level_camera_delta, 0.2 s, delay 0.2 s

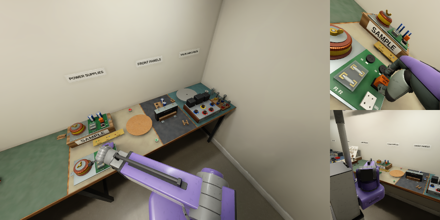R -397 782 327, -1 100 0, -53 0 84, 15, tips 16 32 121, 22 62 123, 9 62 122, -8 29 65, -17 31 57. Base. Camera 836, 0 72 70, 100 0 0

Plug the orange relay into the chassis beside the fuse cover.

R501517499500500499485t504537480i498479493m496481491r499499499l501500501 B500500500
